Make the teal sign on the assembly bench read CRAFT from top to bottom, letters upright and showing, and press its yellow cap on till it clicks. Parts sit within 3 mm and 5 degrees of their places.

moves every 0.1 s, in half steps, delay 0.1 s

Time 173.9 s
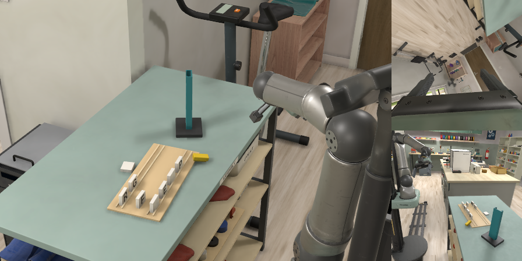C532 R575702610547558566439468572110e577648488

hold
B500497500
B500490500
B500479500
B500468500
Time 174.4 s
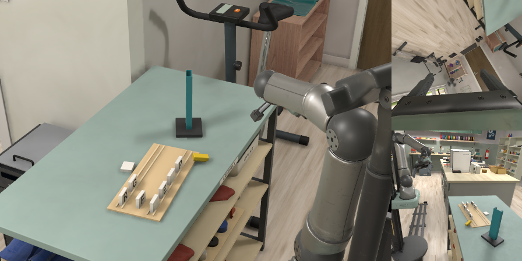C532 R576702612547558566439468572110e578648490

B500459499
B500452499
B500445499
B500439500
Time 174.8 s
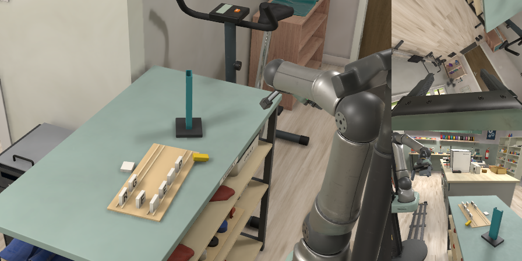C532 R583702627548558566439468572110e585648505

B500436500
B500434499
B500434499
B500435499
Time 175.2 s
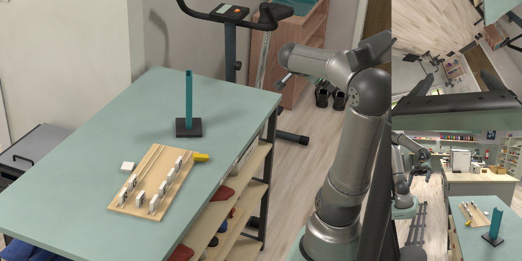C532 R597702656548558566439468573110e597648530

B500438500
B500443500
B500449499
B500457499
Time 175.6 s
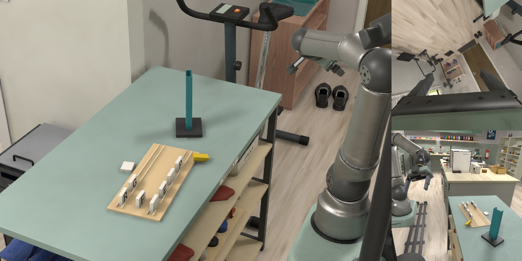C532 R608702680548559566439468573110e608648556

B500465500
B500475500
B500485500
hold
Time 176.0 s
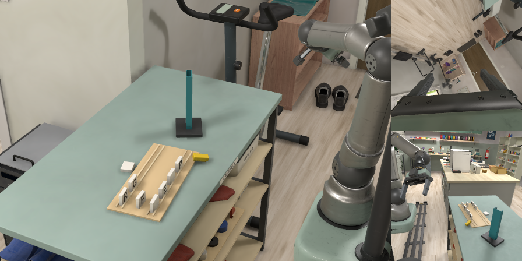C532 R614702692548559565439468573110e615648570

hold
hold
hold
hold
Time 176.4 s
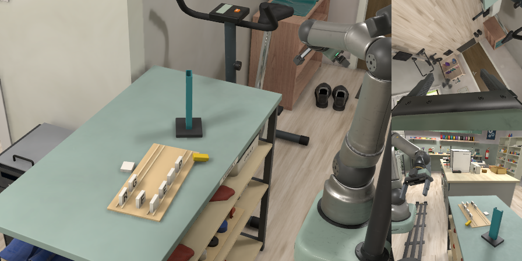C532 R614702693548558566439468573110e616648571

hold
R494502498497498500500
R483508492496496502500
R462520480489492504500
R441532468483486505460
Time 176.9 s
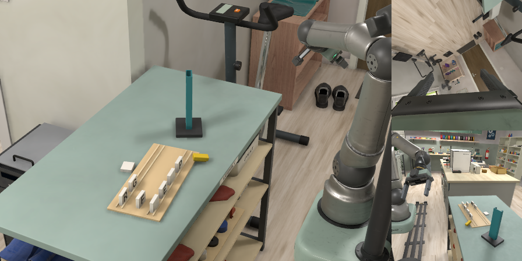C532 R612703692546561565438470572110e616648571

R421542457477480507460
R408550452474476510460
R404554451474472510473
R405556449474472510500
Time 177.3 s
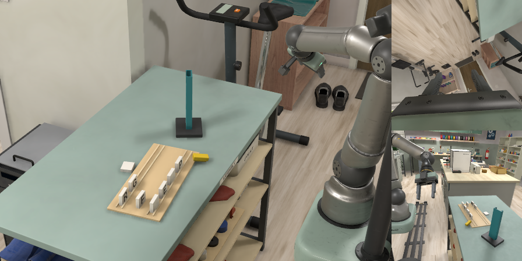C532 R596711683534572561430477567068e619648571

R405556449476472511500
R405556449478470511500
R405556449482470513500
R405558449482470513500
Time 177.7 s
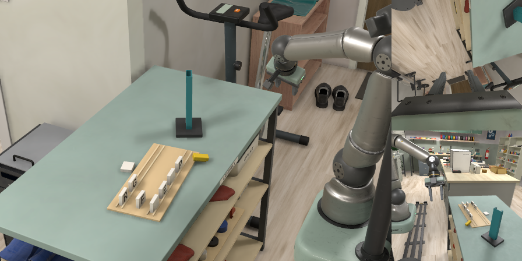C532 R573725670514585551416482552050e621647574

R405560452483470515500
R405560452485470516500
R406560450485468516500
R406560450486468517500
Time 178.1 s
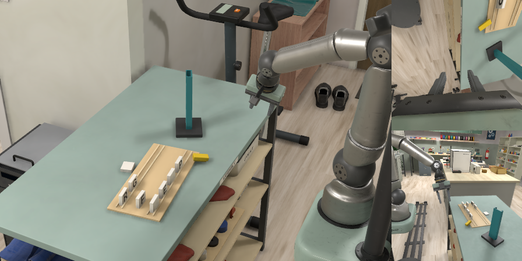C532 R552738659494591541408478534050e619646581

R405562452489468517500
R406562450491468518500
R408564452492468519500
R410562453495470519500
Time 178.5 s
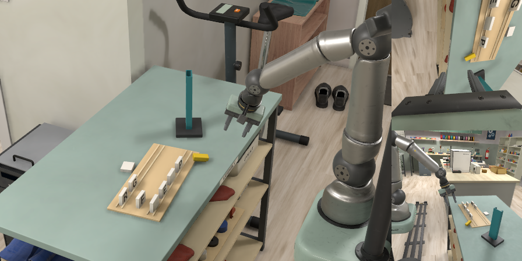C532 R532752648474592530406469513050e612646591

R419556458496474517500
R434546464497478516500
R458530479498486512500
R478516490499492507500
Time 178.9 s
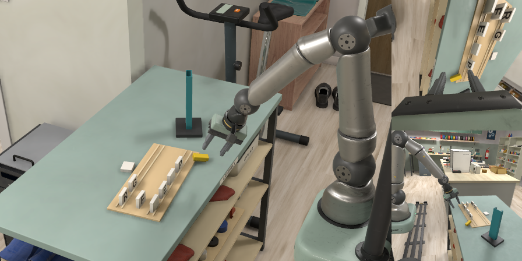C532 R516763639459589521409458497050e600647602

R491506495
hold
hold
hold
R493498499500498500500
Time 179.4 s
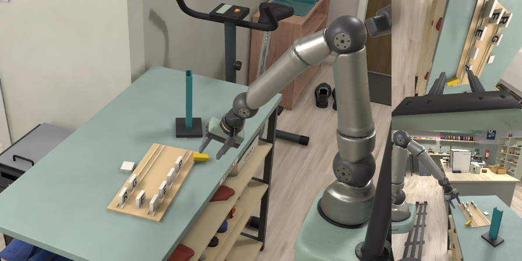C532 R514765638456588520410456495050e598648604

R483496496501496498500
R459494487502488494500
R432492479503480490500
R410492474506472487500
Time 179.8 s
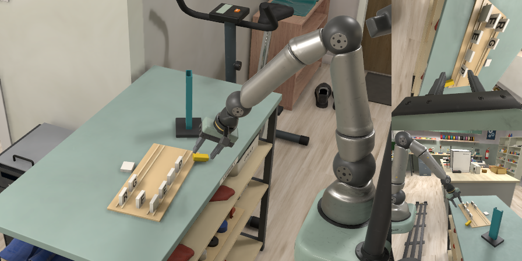C532 R507763636458589518409459489050e595648605

R395490467506468487500e435526543
R388494467506466487500
R387498468506466487500
R388504464504464488500
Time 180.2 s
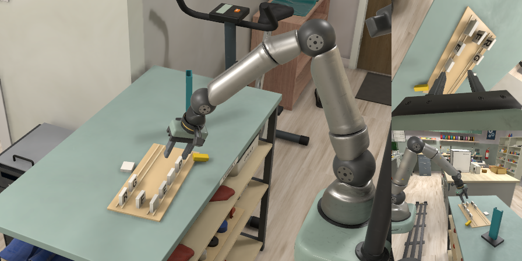C532 R484762629464592513411470465050e581654614

R391506466503466490500
R405508472503470490500
R422508476502474491500
R450506485501484496500
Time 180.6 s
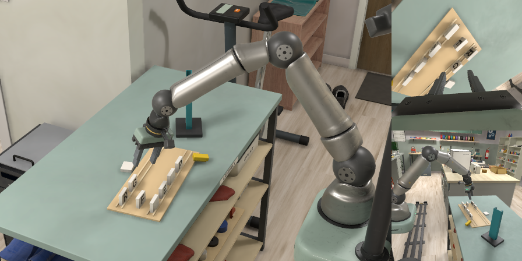C532 R464763623470595507419478445050e562666621

R475504493500492500500
R493500497
hold
R499500502
hold
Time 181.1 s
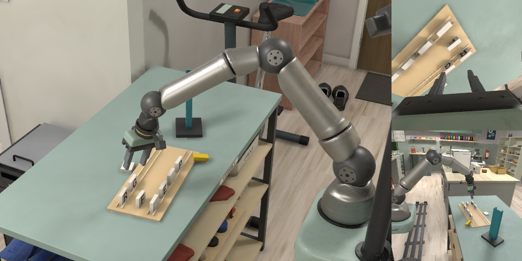C532 R457764621471596505424480439050e557671622

R500500500
R502500501499504502500
R505500504496512502500
R512500507492530504500
R517502511488546506511
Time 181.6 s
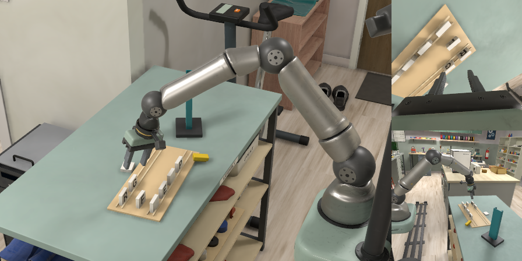C532 R457764621470595505421479442050e557671622

R524504514482560509500
R527504517481570511500
R529504518478572511500
R529506518477572512500
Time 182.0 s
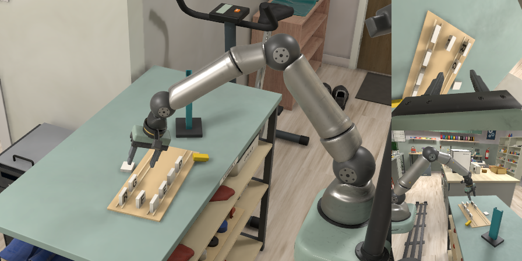C532 R462765624467594507406468484061e561666618

R528508520477572512500
R529508518476572514500
R529510518474570513500
R529510518474570513500
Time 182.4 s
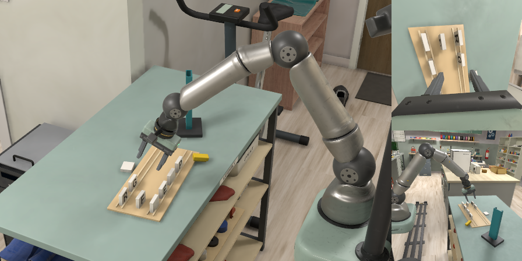C532 R468766628462592510417462541061e565662613

R527512517473570514500
R529514518472570516500
R529514521472570516500
R529514518470570515500
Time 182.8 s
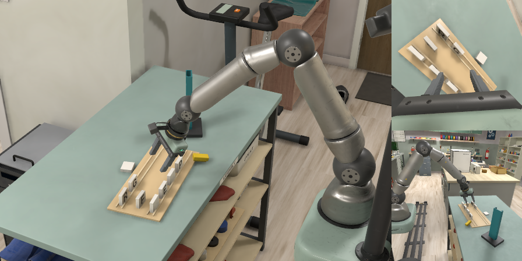C532 R475769633458590512456468584061e568659610

R527514517469568516500
R527516517471566517500
R526516516474556513500
R518516512478544511500
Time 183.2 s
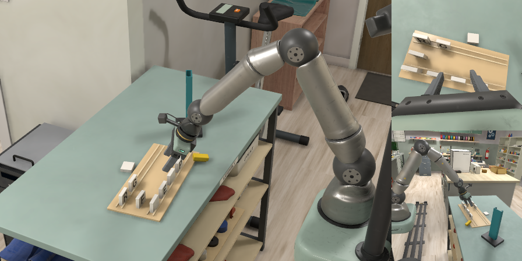C532 R481772637454588515508488599061e570658607

R511516509487528507500
R506518502495512503500
R500514500
R500510500
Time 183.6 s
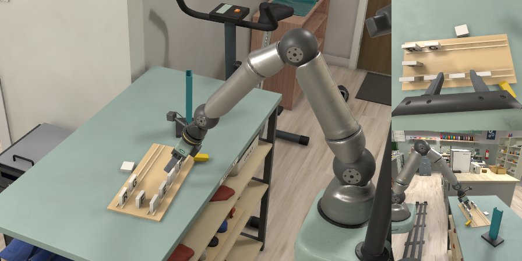C532 R484775639453587516531500595061e569658608

R500504500500500500500
hold
hold
R500504500
R500508500
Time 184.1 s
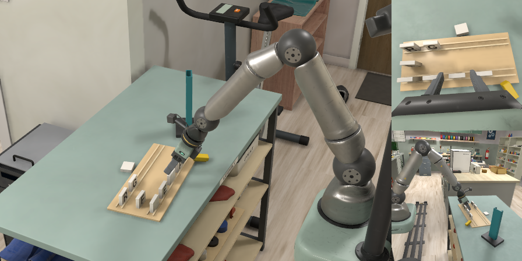C532 R484777638452586516531500595061e568659608

R500516500
R500524500
R500530500
R500528500
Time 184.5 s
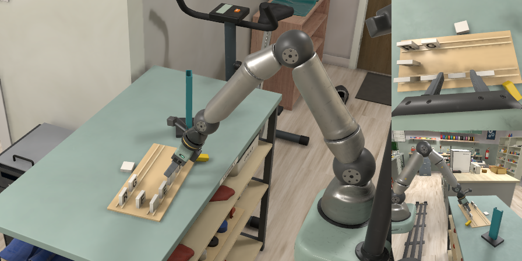C532 R484780638452586516531500595061e566660610

R501520498
R500510500
hold
R500500500
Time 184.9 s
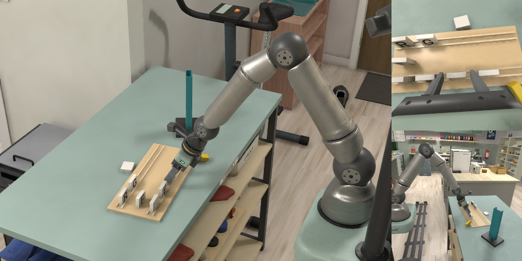C532 R484785638452586516531500595061e564662611

R500500500498500499476
hold
R500500500500500500500
hold
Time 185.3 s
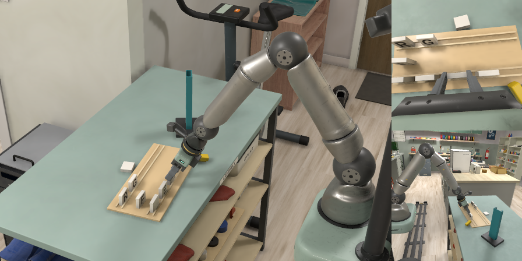C532 R484785639453587515531500595044e564662612

hold
hold
R500494500500500500504
R500482500
R500464500
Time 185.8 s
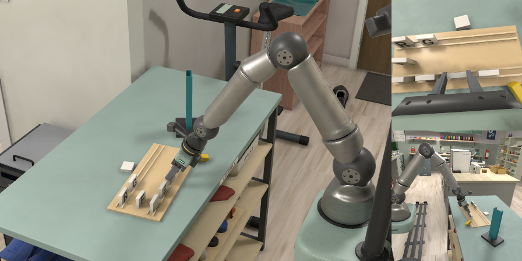C532 R484785638453587516531500595044e564662611

R500452503
R501450508
R504450521500498500500
R506440541500494500500
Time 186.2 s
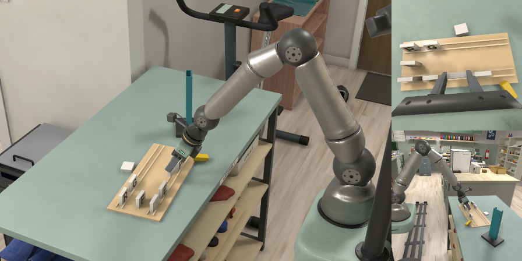C532 R484775639453587516531500595044e570658609

R509428559500492500500
R512420571498490499500e546486522
R514416578498490499500e541490520
R513418583500490500500e535492523
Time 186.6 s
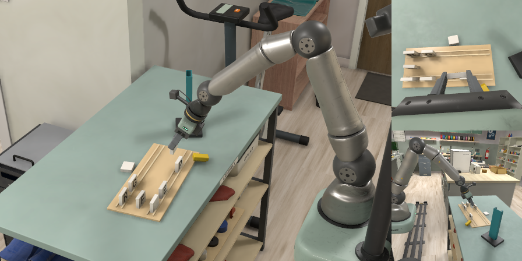C532 R486760651452587513526500597044e579655613

R514420588500490500500
R513424590500488500500
R516430592500488500500
R516436598500488500500
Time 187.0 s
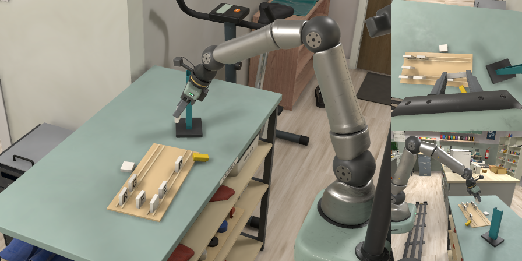C532 R489742670452587508518500598044e586654619

R515440602500486500500
R516448605500486500500
R519456608502486501500
R519468610502486501500
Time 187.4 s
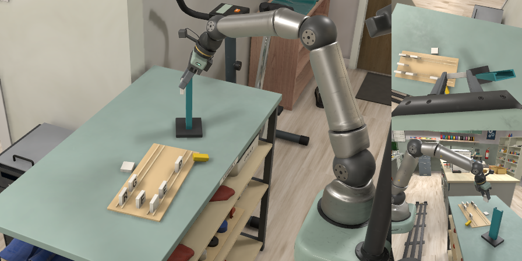C532 R492730689451587504509500600044e585658630

R519478608502488501500
R514490591502490501500
R510500567502492501500
R505510538500494500500
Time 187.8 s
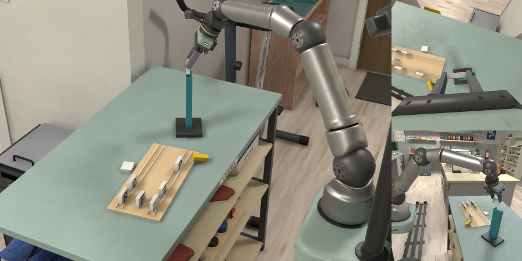C532 R496723715451587499497500600044e582669646

R502518517
R499514504
R498510499
hold
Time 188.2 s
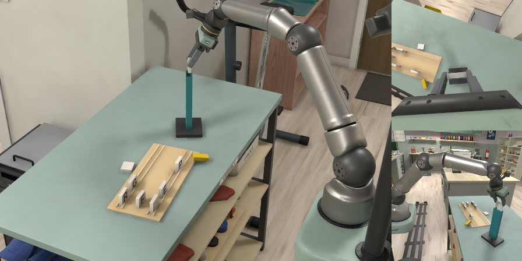C532 R497726721451587497495500600044e581673650

hold
R500500500
hold
R500500500500500503500
R500500500501502506500
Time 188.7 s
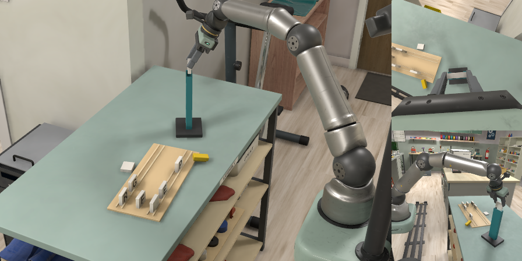C532 R497727720450587498495500600044e581673650

R500498500501504508500
R500496500504506521500
R503496500504508534500
R504494501504510539500
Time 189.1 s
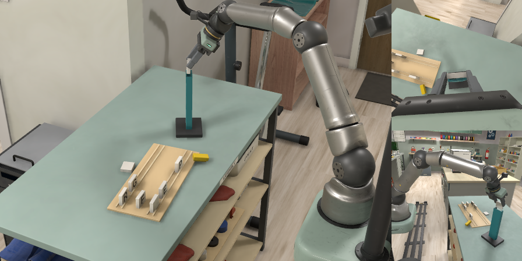C532 R497726720440580501498498600044e585670649

R502494501503510538500
R500494500501506527500
R502498501502502514500
R498500499501500506500
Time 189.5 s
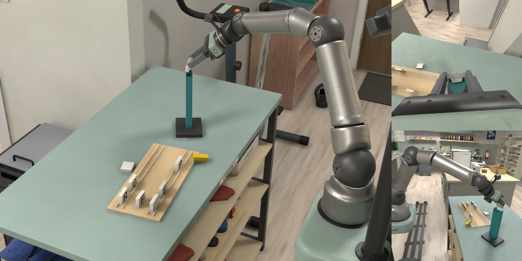C532 R497725721423564506505496600044e596666648

hold
hold
R500500500
hold
R500500500499498494500
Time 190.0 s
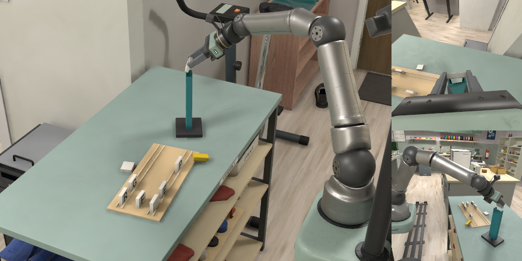C532 R497725721422563506505496600044e597665648

R500502500498496486500
R500504500497492472500
R501504498496490463500
R501506498497492469500
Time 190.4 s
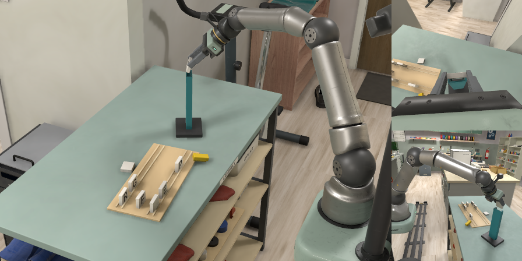C532 R497725720430571503501497600044e592667648

R503502500498496480500
R503502500499498489500
R500500500
hold
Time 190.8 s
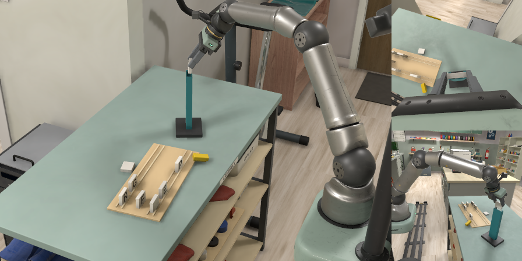C532 R498726720443582499497499600044e586670649

hold
R500502500
R500506500500500503500
R499508502
R499510502
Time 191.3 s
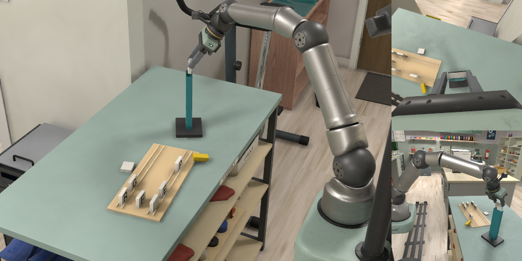C532 R498727720443582499497499600044e586670649

R498512499
R500512500
R500510500
R500512500
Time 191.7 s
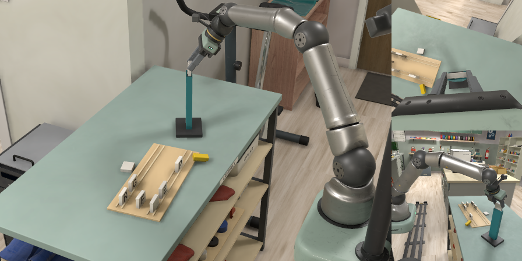C532 R497729720442582499497499600044e586670650

R500512500
R502512501
R503512500
R503512500
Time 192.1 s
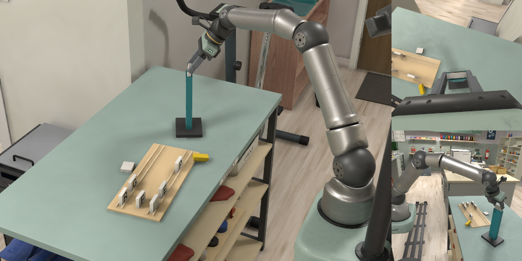C532 R497731720442581499496499600044e586671650

R502514501500502500511
hold
R499498502500500500500
hold
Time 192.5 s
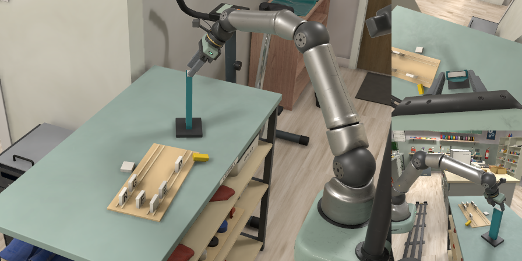C532 R497734721442581499496499600055e586671651

hold
hold
hold
hold
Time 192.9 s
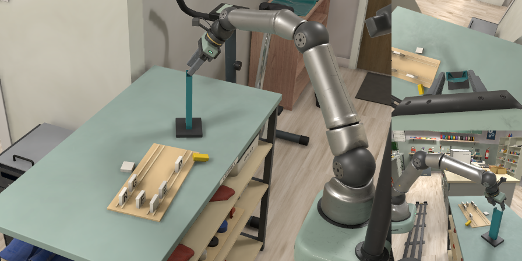C532 R497732720441581499496498600055e586671650

hold
R500492500500500500482
R501482498
R500474497
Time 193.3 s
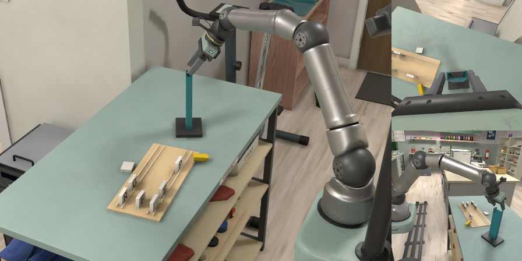C532 R497732720441581499496498600040e586671650

R498472490501498498500
R491484470501492496500
R481502444502484494491
R472516416505476491500
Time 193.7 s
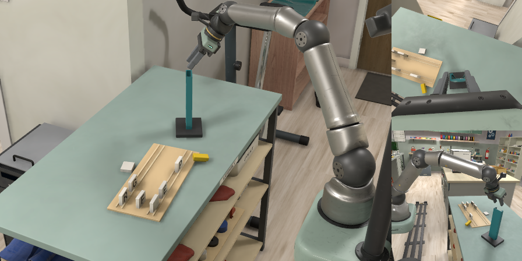C532 R496727717443582498493498600037e586669648

R469524395506470489500
R465528387506468489500
R465532387506466489500
R464536386505466491500
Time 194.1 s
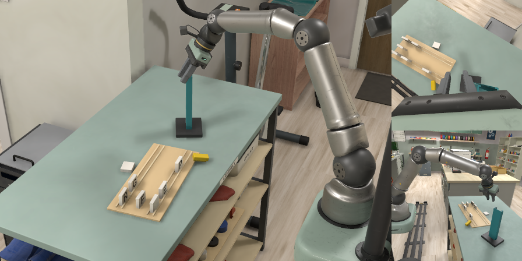C532 R491731699449585491475495597028e584665641

R465538387503466493500
R465542387502466494500
R465544390502466494500
R467546391499466494500
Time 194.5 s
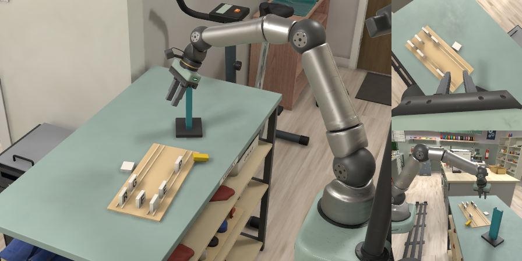C532 R482740671459589481448494585028e580663635

R467550394499468494500
R467552394500468497500
R467556394500468497500
R466558396497468497500
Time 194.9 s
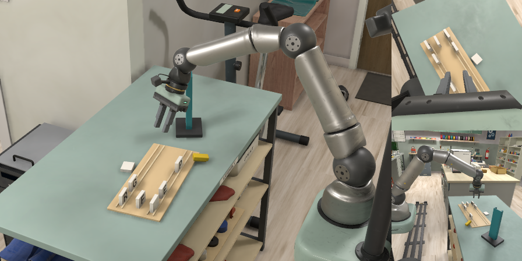C532 R475751647468591472428496569028e572666633

R466560396497468497500
R469562398497468500500
R471560402496470502500
R474554417494474501500
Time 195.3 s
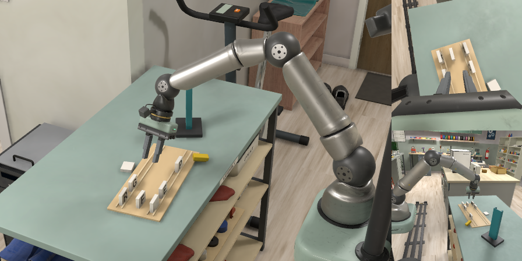C532 R468764623478590463413498549028e561672632

R479546434497480500500
R487536459497488500500
R494526482
R498516496
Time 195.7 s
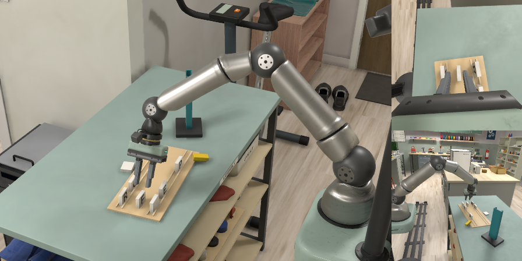C532 R463775608484589458406499535028e553680631

R501510498500500500500
hold
hold
hold
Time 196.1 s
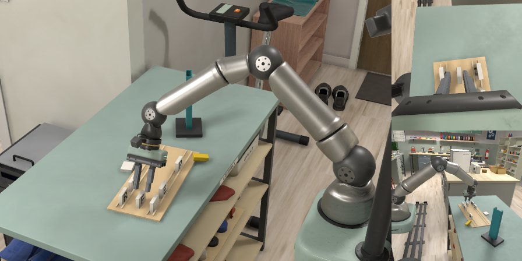C532 R463777608484589457406500535028e552681632

hold
R499504502
R496510502
R495520503
R496526502
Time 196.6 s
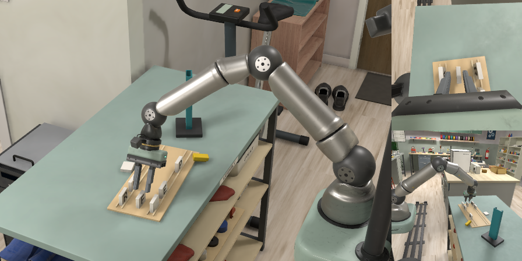C532 R463778608484589458406499535028e551682632

R497526500
R498524499
R500516500
R500508500
